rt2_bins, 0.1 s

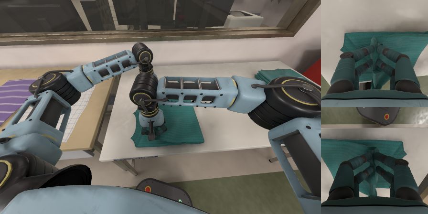R 325 100 107, 2 -6 -100, -35 94 -7, 0, tips 18 -10 128, 19 6 127, -19 9 128, -19 -9 128. L 519 169 107, 4 -12 -99, 34 -93 13, 1, tips 19 11 128, 19 -7 127, -19 -8 128, -19 10 129. Base. Head 15 50. Camera 128 21 510, 62 17 -77, 26 -97 0

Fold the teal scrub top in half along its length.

0 126 133 122 126 127 128 255 128 128 128 128 128 128 128 128 128 128 128 128 126 133 122 125 127 128 255 128 128 128 128 128 128 128 128 128 128 128 128 128 128 128 128 128
